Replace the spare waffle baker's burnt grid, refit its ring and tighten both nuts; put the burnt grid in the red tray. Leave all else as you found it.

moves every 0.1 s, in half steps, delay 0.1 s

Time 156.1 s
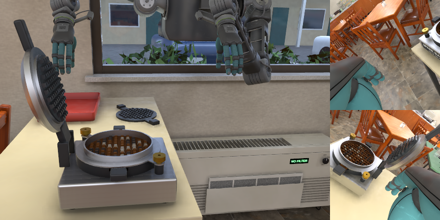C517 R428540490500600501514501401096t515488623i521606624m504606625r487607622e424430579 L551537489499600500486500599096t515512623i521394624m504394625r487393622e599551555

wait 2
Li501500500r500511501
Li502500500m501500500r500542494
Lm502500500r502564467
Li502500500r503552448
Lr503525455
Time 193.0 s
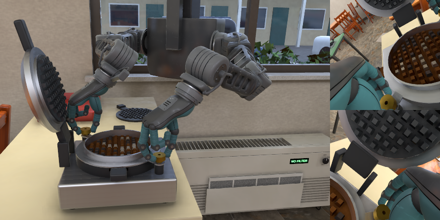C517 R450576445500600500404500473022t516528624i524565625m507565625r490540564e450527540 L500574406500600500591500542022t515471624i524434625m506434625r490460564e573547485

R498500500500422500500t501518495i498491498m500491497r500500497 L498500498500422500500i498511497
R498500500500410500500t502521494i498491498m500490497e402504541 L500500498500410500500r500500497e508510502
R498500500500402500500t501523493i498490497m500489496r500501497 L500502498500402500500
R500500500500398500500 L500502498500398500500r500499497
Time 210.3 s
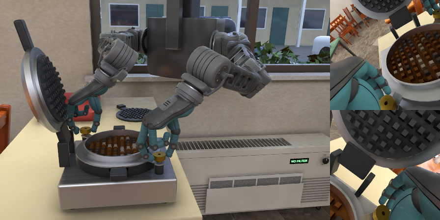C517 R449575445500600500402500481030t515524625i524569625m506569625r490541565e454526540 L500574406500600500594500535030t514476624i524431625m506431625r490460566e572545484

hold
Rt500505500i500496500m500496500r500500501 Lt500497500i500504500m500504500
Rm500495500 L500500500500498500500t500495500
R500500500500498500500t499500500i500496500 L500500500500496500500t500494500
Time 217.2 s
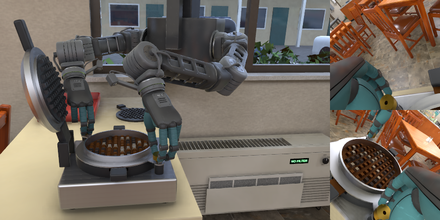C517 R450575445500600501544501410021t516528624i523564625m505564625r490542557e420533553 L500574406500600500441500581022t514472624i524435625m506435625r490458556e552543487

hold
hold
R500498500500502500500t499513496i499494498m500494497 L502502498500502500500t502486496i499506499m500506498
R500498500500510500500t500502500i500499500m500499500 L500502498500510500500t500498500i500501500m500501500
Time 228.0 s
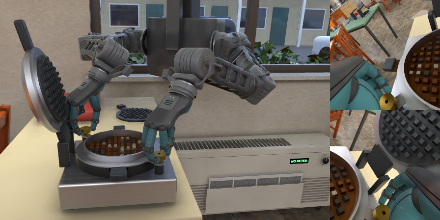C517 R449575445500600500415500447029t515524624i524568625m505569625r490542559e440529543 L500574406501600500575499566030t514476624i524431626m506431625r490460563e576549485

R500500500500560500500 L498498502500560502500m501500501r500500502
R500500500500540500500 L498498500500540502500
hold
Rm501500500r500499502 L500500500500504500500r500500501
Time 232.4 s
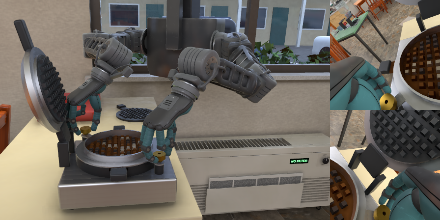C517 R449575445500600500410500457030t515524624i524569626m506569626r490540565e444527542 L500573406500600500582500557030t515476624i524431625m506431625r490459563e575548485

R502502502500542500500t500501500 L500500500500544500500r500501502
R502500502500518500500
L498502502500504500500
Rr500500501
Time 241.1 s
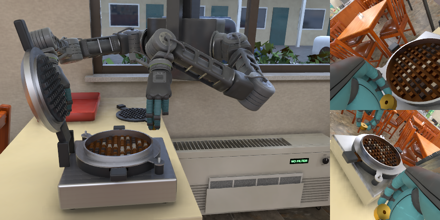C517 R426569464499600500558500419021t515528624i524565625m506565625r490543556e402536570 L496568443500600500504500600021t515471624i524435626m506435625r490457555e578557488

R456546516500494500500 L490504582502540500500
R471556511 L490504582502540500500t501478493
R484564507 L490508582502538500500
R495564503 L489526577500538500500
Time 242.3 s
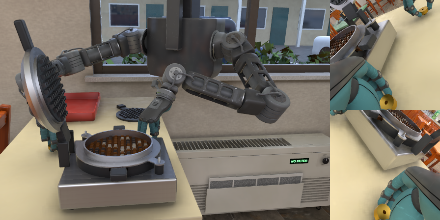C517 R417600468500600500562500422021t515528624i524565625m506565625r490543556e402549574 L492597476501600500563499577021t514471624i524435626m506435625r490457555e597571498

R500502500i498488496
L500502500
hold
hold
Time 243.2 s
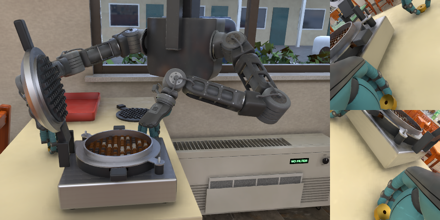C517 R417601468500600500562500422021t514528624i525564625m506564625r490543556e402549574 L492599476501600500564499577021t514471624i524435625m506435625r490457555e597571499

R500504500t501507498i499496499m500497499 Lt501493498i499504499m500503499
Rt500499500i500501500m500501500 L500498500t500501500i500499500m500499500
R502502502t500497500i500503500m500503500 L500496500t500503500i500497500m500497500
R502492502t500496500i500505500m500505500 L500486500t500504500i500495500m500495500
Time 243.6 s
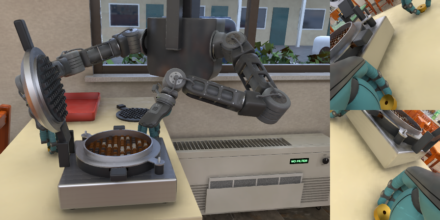C517 R416601468500600500562500422024t514526624i525565625m506566625r490543556e402549574 L492599476501600500564499577024t514473624i523434626m506434626r490457555e597571499

R500478502 L500474500
R500454498i500502500r500500501 L500450500500496500500r500501502e493480484
R500434498500502500500r500499505 L500424498500492500500r500501505
R502414498500504500500i499501500 L498404489500488500500r500502508
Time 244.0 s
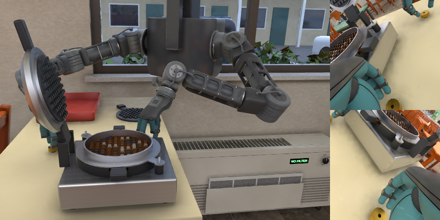C517 R417594468500600500562500422032t514523624i525569625m506570625r490543557e401547575 L492591476501600500562499578032t514476624i523429626m506430626r490457556e596569497

R507404497500506500500t501500500r500499505 L494398478500484500500t501500500r500502507
R525406489500510500500r500499505 L489412451500478500500r500501505
R547420481502514500500r500499505e506458481 L486436420500472500500r500501503
R571444471500516500500e513466474 L482464398500468500500
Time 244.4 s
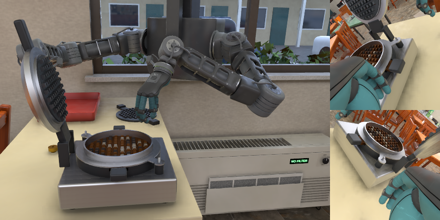C517 R420575467500600500557500418032t515523624i524570625m506570625r490541563e400540574 L491572468500600501551499586032t515477624i523429626m506430626r490460564e588563491

R584468466500518500500e523480466 L481484390500466500500r500500501
R593488464500520500500e531490459 L480496388500466500500
R595496462500520500500e535490458 L480498388498468502500
R595496462500520500500e539486457 L478498387498468502500
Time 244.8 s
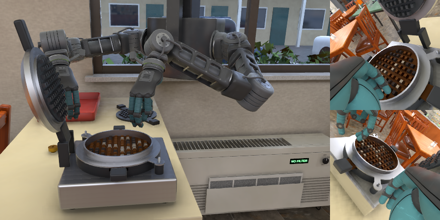C517 R441569459499600500544501410032t515523624i524570625m506570625r490540566e406534565 L486568442500600501526499597032t515477624i523429626m506430626r490460566e574556487

R595496462500520498500e543482458 L478498385498466500500
R593496462500518500500e549486457 L478498385498466500500
R591496463498518500500e554488454 L477498389498468502500
R580500469498516500500 L482502405498472502500
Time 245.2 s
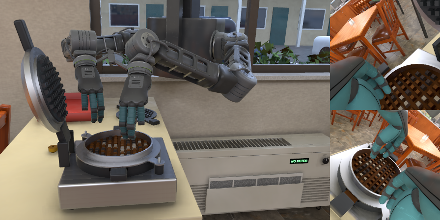C517 R458568451499600501533501405032t515523624i524570625m506570625r490540566e414532558 L481567421500600502505498600032t515477624i523429626m506430626r490460566e562549486

R564504474500516500500 L486504420496474499500
R547512481500514500500 L488510438496476499500
R529522487500512500500 L491516464498480502500
R513528495500508500500 L497520485498486500500
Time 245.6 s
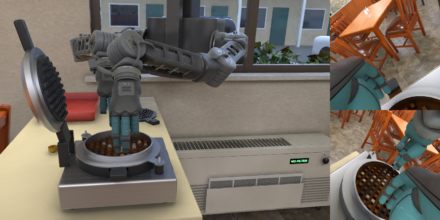C517 R471569446500600500522501402032t515523624i524570625m506570625r490540566e424530550 L479568406500600501486499599032t515477624i523429626m506430626r490460566e545537489

R506518499 L499514496498492500500
hold
hold
R498500500
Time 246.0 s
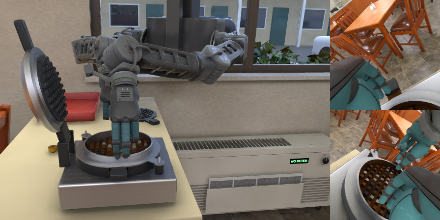C517 R472573446500600501519501402032t515523624i524570625m506570625r490540566e425532550 L478570405500600500481500598032t515477624i523429626m506430626r490460566e540535491

hold
hold
L500500502
hold
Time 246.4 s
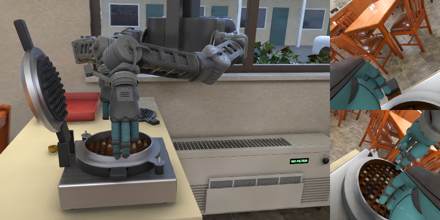C517 R472573446500600501520501402032t515523624i524570625m506570625r490540566e425532550 L478570405500600500481500598032t515477624i523429626m506430626r490460566e541536491

hold
hold
R500508502500502500500t500505500i500496500m501495500 L500508500t500495500i500506500m500506500
R500514502 L498518498
R502516502t500505500i500496500m500495500 L500522498i500506500m501506500
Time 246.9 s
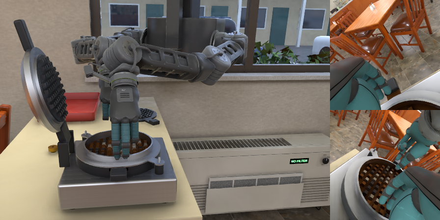C517 R472574446500600501519501402028t515525624i524569625m506568625r490540566e425532550 L478571405500600500481500598027t515475624i523432626m506432626r490460566e541536491

R502514500498500498500t500504500i500496500m500495500 L498518500t500496500i500506500m501506500
R500512500t500504500i500496500m500495500 L500514500t500496500i500506500m500506500
R500508500t500504500i500495500m500495500 L500510500t500496500i500506500m500506500
Rt500504500i500495500m500495500 L500506500t500496500i500506499m500506499
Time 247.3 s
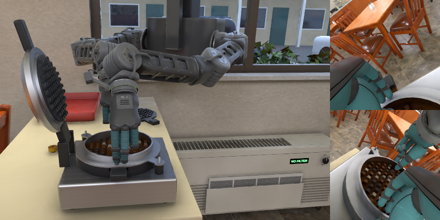C517 R472576446501600499519499402016t516531624i524563625m507561625r490540566e425534550 L478575405500600500481500598014t515470624i523440626m506441626r490460566e541538491

Rt499504500i500495500m500495500 Lt500495500i500506500m500506500
Rt499504500i500495500m500495500 Lt500495500i500506500m500506500
Rt500504500i500494500m500495500 Lt500494500i500505500m500505500
Rt500505500i500494500m500495500 Lt500493500i500504500
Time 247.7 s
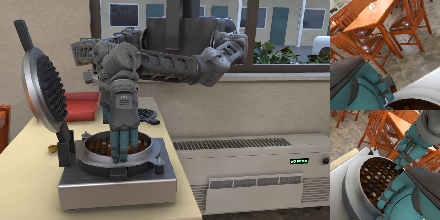C517 R472576446501600499519499402006t515535624i524559626m506555625r490540566e425534550 L478575404499600500481500598004t515467625i524447626m507447626r490460566e540538491

Rt500505500i500494500m500496500 Lt500493500m500501500
Rt500499500i500493500m500497500 Lt500492499
Rt501511496i498494498m499495497r500500499 Lt501492497i499505498m499504498
Rt503522490i497491495m499490493r500500497 Lt503482493i497510496m499510495r500500498
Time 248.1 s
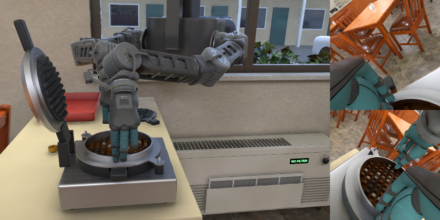C517 R472576446501600499519499402001t515536625i524553626m507552626r490540566e424534550 L478574404499600500481500598000t514462625i524448626m507448626r490460566e540538491

Rt504531485i496489493m498486491 Lt504472486i496515493m498515491r500500497
Rr500500497 Lt504469485i495516493m498515491
Rt504528487i498489495m497485492r500500497 Lm498515491r500500497
Lr500500497
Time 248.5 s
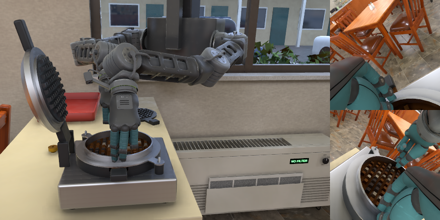C517 R472576446501600500519499402000t515540623i522551624m508552624r490541562e424534550 L478575404499600500481500598000t515461624i527451625m507450625r490460563e540538491

R502498502t503528487r500500497 L502500502
R502490502 L502492502500502498500t504470485r500500497
R502480500m497484491r500501497 L502482502
R502472500 L500472502
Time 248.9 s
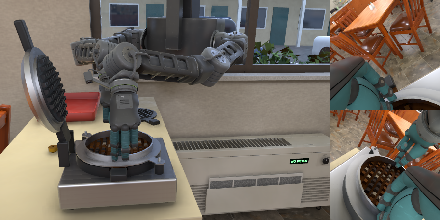C517 R472575446500600500519500402000t516540624i523552625m508552625r490541559e425534550 L478574405500600500481500598000t515461624i528451625m505450625r490460560e540537491

R502470500 L500468502i491516492r500499498
R501472506t503527487r500501498 L499470506
R502482533e473484515 L500478531
R502492562 L502490562r500499499
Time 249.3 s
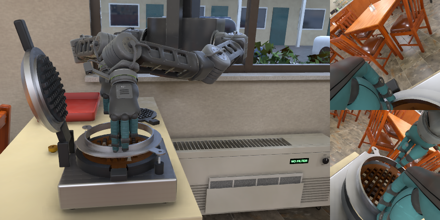C517 R472569447501600500519500402000t515540624i523552624m507552625r490542557e424531550 L478568406500600500482500598000t514460624i525450625m505450625r490459557e540535491

R500498590 L504498591500498500500e565552482
R499500604502498500500i498490496r499501500 L505498605
R494500609502496500500 L502498611500496500500r500499499
R490500608502496500500 L498498610500494500500
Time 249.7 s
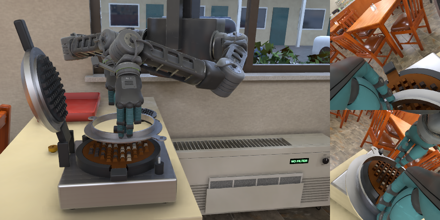C517 R472569466500600499520499402000t515540624i523552625m507552625r490543556e412531559 L479568425500600499481501598000t514461624i525450625m505450625r490458557e552545488

R488500610502496500500e442498566 L494498609502494500500
R487500607502494500500 L494498609502494500500e507522505
R483502607502494500500 L489500608502494500500e515474489
R475508605502494498500 L483506607502494498500e519432477
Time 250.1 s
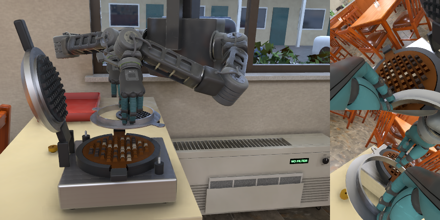C517 R469569492500600499524499403000t515540624i523552625m507552625r489543556e396531578 L477568451499600499476501597000t514461624i525450625m505450625r490457556e557551488

R461518594502492498500 L472516596502492498500e493430484
R443528580502492500500 L455526583502492498500e468444498
R424542554502492500500 L435542558502492500500e443456509
R415556528500494500500t502527487i498491496m498483490 L427556530500492500500i494517492e431462517
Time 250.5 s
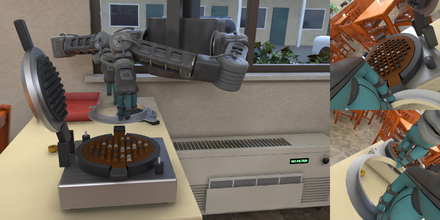C517 R460573508500600500528500404000t515540624i523552625m507552625r489543556e389533593 L471572468500600500472500596000t514461624i525451625m505450625r490457556e555541486

R427574510500496500500 L434572511500494500500e437474520
R446586505502496500500 L450582504e455502520
R469584502 L473584501e473524515
R486576499 L492580498500498500500e490534510
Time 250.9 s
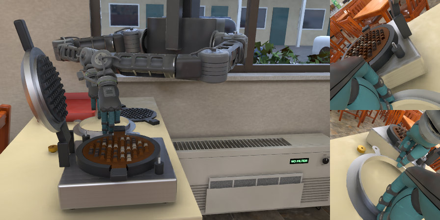C517 R446591511500600500532500405000t515540624i524552625m506552625r489543556e386539608 L458591471501600500469500595000t514461624i524450625m505450625r490457556e541538491

R498558500 L501558496e497524505
R500540500 L501538496
R498520500 L499518496
hold
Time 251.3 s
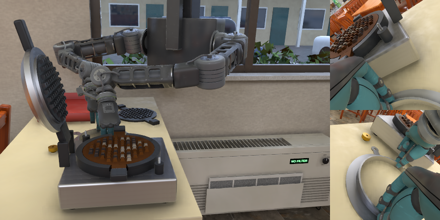C517 R446599511501600500532500405000t515540624i524552625m506552625r489543556e386542609 L458599471500600499468501595000t514461624i523451625m505451625r490457556e541541492

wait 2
R500508502t501514494i499496498m500491495 Lt502484494i498509496m500507496
Rt499500500i500499500m500499500 Lt501500500i500501500m500501500
R500506502t500498500i500502500m500502500 L502506500t500502500i500498500m500498500
R502502502t500496500i500504500m500504500 L502502502t500503500i500496500m500495500
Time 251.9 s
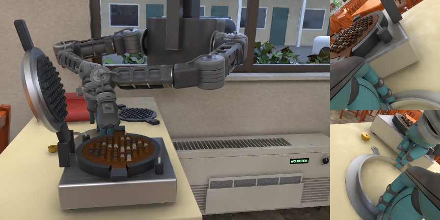C517 R445600511500600500532500405000t514538624i524553625m506553626r489543556e386542609 L458599470500600499468501595000t514464625i524451625m505450625r490457556e541542492

R502490502500500500500t501490500i501511500m500512500r500499502 L502490502t500509500i499486500m500487500r500501502
R502476500t501475500i501524500m499526499r501498506 L502474500502502500500t501522499i501471498m500476500r500502506
R500456498500496500500t500476500i500525500m500525500r501497507 L500448498502506500500t501525499i500466498m500473501r500503507
R500440498500492500500t500484500i499518500r501498506 L498426498500514498500t501516500i500477499m501481501r500502506
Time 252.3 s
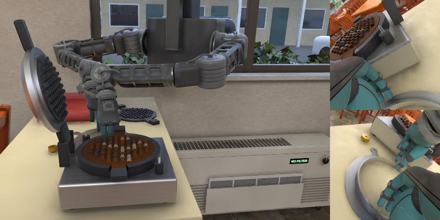C517 R446597511500600500532500405032t515523624i525569625m506571625r490542560e386541609 L458596471500600500469500595029t514477625i524433625m505433625r490459559e541541491

R500424500500488500500m500506500r500499504 L499406494501522494500i500492501m501490500r500501505
R500414500500486500500m500501500r500500503 L505398487502528492500r500500503e517440487
R499414496500480500500 L509414473502532492500t500499500m500499500
R498424489500472502500 L513440458502536492500
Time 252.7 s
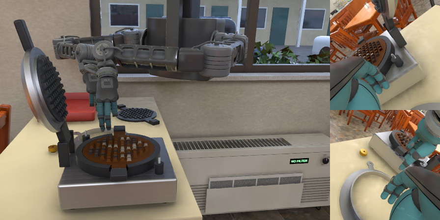C517 R445580511500600500541500409054t515512624i524581625m506582625r490540565e385536609 L458576469504600500485500599055t515489625i524418625m506418625r490460565e544531489

R496444487500468502500 L517468448500538490500
R493464484500468500500 L518484442500538492500
R491484484500468500500 L520496441500538492500
R491494482498468502500 L520498439498538491500
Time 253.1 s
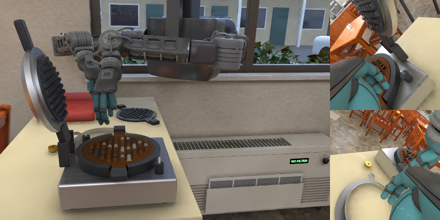C517 R444570508499600499563500423054t515512624i524581625m506581625r490540566e386533604 L463570456511599498516500599054t515488624i524419626m506418625r490460566e553526486

R496498479498468502500e505498475 L521500437498538491500
R501498476500468500500 L521498435498538491500e532492492
R504498468500470502500 L519498435496538491500
R512498460500468502500 L520496433495538493500
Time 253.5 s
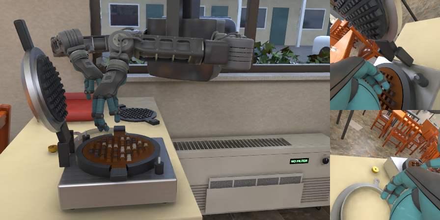C517 R443569503499600499578500437054t515512624i524581625m506581625r490540566e387533599 L466569444516598493540500592054t515488624i524419626m506418625r490460566e559525484

R522498453500468502500 L520500431495538493500
R529498447500468500500 L520500429493538493500
R535498440498468500500 L520500429493538493500
R540498433498468502500 L519498426493538493500
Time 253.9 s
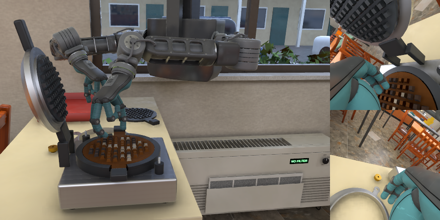C517 R448569493499600498590500457054t515512624i524581625m506581625r490540566e392535585 L471569429519597484564500577054t515488624i524419626m506418625r490460566e564525483

R547498428498470502500e559490412 L519498424493538495500
R550498424498472502500 L520498422493538495500
R552498423498472502500 L522500421493538495500
R552500423498472502500 L520502422491540496500
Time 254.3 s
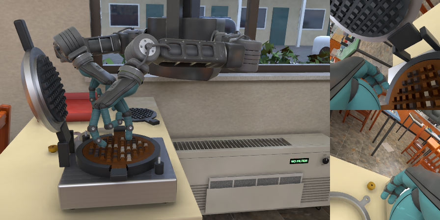C517 R460569475499600497598500481054t515512624i524581625m506581625r490540566e409533562 L475569410517595474584499554054t515488624i524419626m506418625r490460566e563527483

R550500424498472502500 L519502424491540496500
R547508430498470500500 L516504430491538496500
R537518446498472500500 L513514447491536496500
R523528466498476502500e592484457 L511522464490534498500
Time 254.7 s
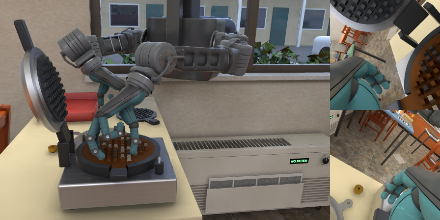C517 R470570461501600496600499503054t515512624i524581625m506581625r490540566e433530546 L478569395510593464596500528054t515488624i524419626m506418625r490460566e554529485

R509532484498482502500e562486474 L507528483492528498500
R502528492498488502500 L503526495494520499500
R498516498500494502500
L500504500
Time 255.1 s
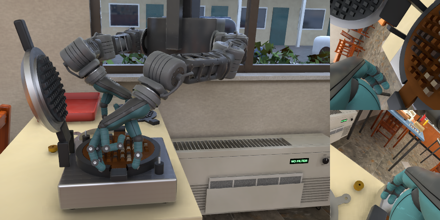C517 R471575459501600495599500513054t515512624i524581625m506581625r490540566e442529542 L479574392505591460599500514054t515488624i524419626m506418625r490460566e551531486

R500500500500500500500
hold
R500502500t500506500i500495500m500495500 Lt500495500i500505500m500505500
R500508498 L498506500498502500500
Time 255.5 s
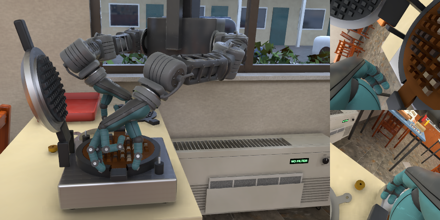C517 R471576459501600495599500513054t515512624i524581625m506581625r490540566e443529542 L479574393505591459599500514054t515488624i524419626m506418625r490460566e551531486

R500514498i500495500 L498512502i500505500m500505500
R500516500t500504500i500495500m500495500 L500516502t500496500i500506500m500505500
R500516500t500503500i500496500 L500514502500500498500t500496500i500506500m500505500
R500512498t500503500i500496500m500496500 L500510500t500496500i500506500m500505500
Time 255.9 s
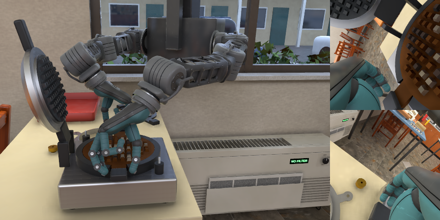C517 R471578459501600495599500513041t515519624i524575625m506575625r490540566e443530542 L479577393505591459599500513042t515482625i524426626m506425625r490460566e552532486

R500508498498498500500t500503500i500496500m500496500 L498506500t500496500i500506500m500505500
R500504500t500503500i500496500m500496500 L500504500t500496500i500506500m500505500
R500502502500500500500t500504500i500496500m500496500 Lt500495500i500501500m500505500
Ri500499500m500496500 Lt500499500m500505500
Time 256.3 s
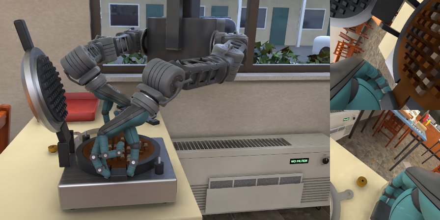C517 R471580458501600494599500514032t515522624i524570625m506570625r490540566e443531542 L478578393506591459599500513032t515478625i524432626m506432626r490460566e551533486

R500500500t500499500m501500500 Lt500498499i499503499m500501499
Rt501512497i499495499m500495498r500500499 Lt501485496i499510497m500506497r500500499
Rt502525493i499488497m500489496r500500497 Lt503471492i498516496m500512495r500500497
Rt503534488i498483495m499484494 Lt504464487i498519494m500516493
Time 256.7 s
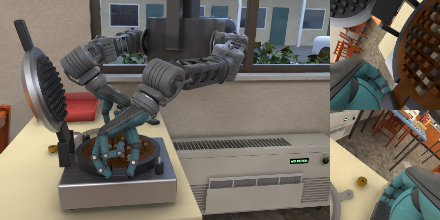C517 R471580458501600495599500514030t515523624i523569625m506569625r490540565e443531542 L479578393506591459599499513029t515477624i524433625m506433625r490460565e551533486

Rr500500497 Lr500500497
Rt503533488i498482495m499483494r500500497 Li497519494m499516493r500500497
Lt503465487
Rr500500497 Lr500500497
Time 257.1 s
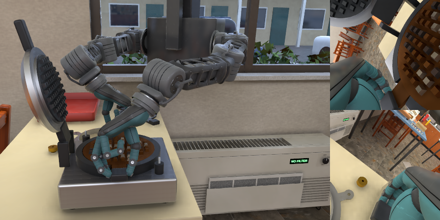C517 R471580459501600495599500514028t515525624i524568625m506568625r490540561e443531542 L479578393506591459599500513028t515476624i524433625m506433625r490460561e551533486

Rr500501497
Lr500499497
R500500498
Rr500501498
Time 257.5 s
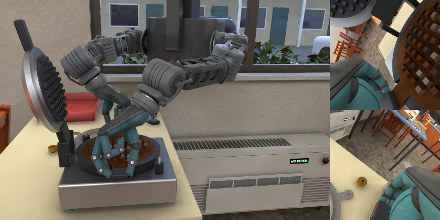C517 R471580458501600495599500514028t515525624i524567625m506568625r490541558e443531542 L479578393506591459599500513028t515476624i523433626m506433625r490459558e551533486

Lr500499499
hold
Rr499501499
R500496500 L500496500r500499499
R500484500e498484500 L500486500e502484498
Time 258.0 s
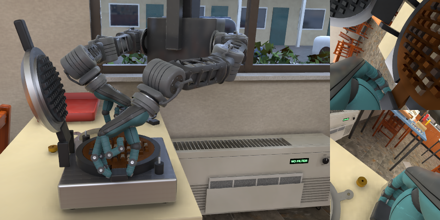C517 R471580458501600495599500514028t515525624i524567625m506568625r489543556e444531542 L479578393506591459599499513028t515476624i523433626m506433625r490458556e551533486

R500468500e500470500 L500468500e502470498
R498452498e500456500 L498450498e502456500
R499442496e500448500 L498442498e502448500
R500440498e500446500 L498442500e500448498
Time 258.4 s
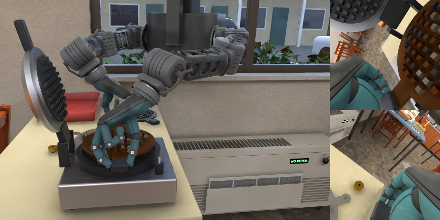C517 R471571458501600495599500514028t515524624i524567625m506568625r489543556e444523542 L479569393506591459599500513028t515476624i523433626m506433625r490457556e551525486

R500452500e500456500 L500452500e500456500
R500458498e500458500 L500458500e500458500
R500454498e502454500 L500454500e500454500
R500450498e500452500 L498450498e500452500
